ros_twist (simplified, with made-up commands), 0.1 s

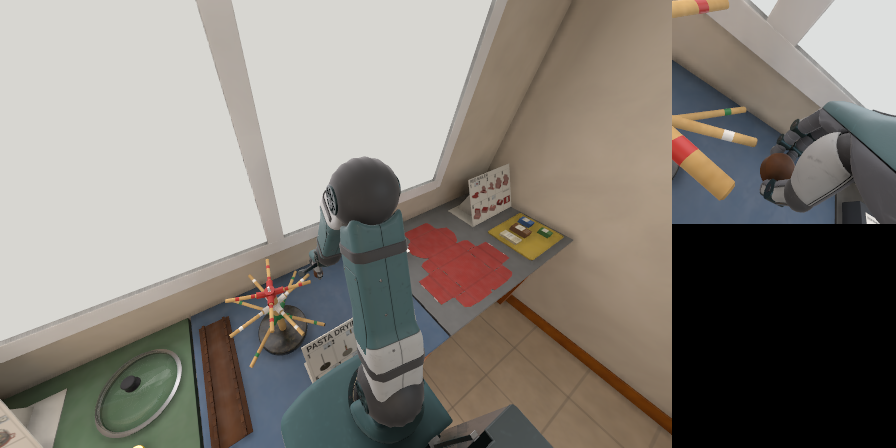R 492 -48 260, -8 1 -100, 99 -14 -8, 26, tips 15 26 124, 24 66 125, 6 67 125. Base. Camera 13 133 966, 65 -35 -67, -48 -88 0

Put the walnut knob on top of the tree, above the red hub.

twist: {linear: {x: 0.017, y: 0.177, z: 0.190}, angular: {x: 0.06, y: 0.14, z: 0.39}}
gripper: {position: 0.011}
thumb: {thumb_x: 0.000, thumb_y: 0.000, thumb_z: 0.000}
index: {index_x: 0.000, index_y: 0.000, index_z: 0.000}
middle: {middle_x: 0.000, middle_y: 0.000, middle_z: 0.000}
cmd_vel: {linear: {x: 0.000, y: 0.000}, angular: {z: 0.00}}
